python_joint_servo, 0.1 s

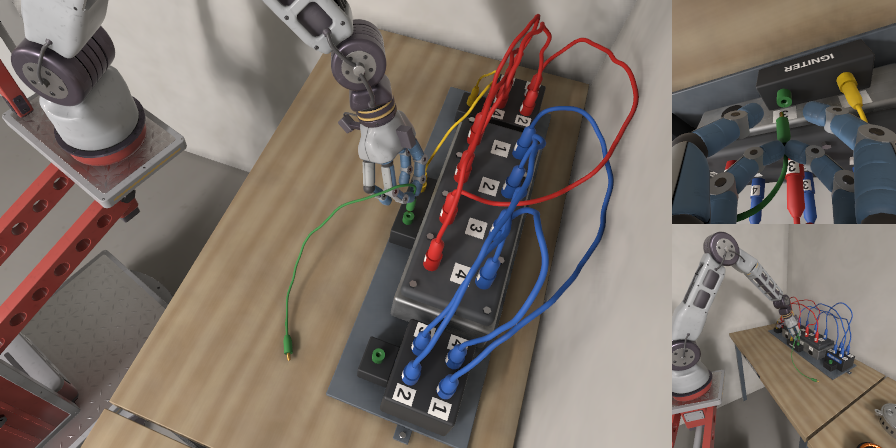R joints 67 26 108 -22 24 -49, 507 -582 125, 1 -42 -91, 100 2 0, 33, tips 18 -25 147, 18 24 147, -18 7 144, -18 -7 143. Torso joints 361. Base. Camera 30 -827 852, 41 34 -85, 64 -77 1
arm.servo_j([1.163, 0.451, 1.889, -0.392, 0.422, -0.856])
arm.gripper.move(0.033)
arm.move_thumb(0.018, -0.025, 0.147)
arm.move_index(0.018, 0.024, 0.147)
arm.move_middle(-0.018, 0.007, 0.144)
arm.move_ring(-0.018, -0.007, 0.143)
torso.move(0.361)
base.move(0.000, 0.000, 0.000)

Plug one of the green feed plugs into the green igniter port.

arm.servo_j([1.174, 0.451, 1.914, -0.350, 0.369, -0.886])
arm.move_middle(-0.018, -0.011, 0.133)
arm.move_ring(-0.018, 0.011, 0.132)
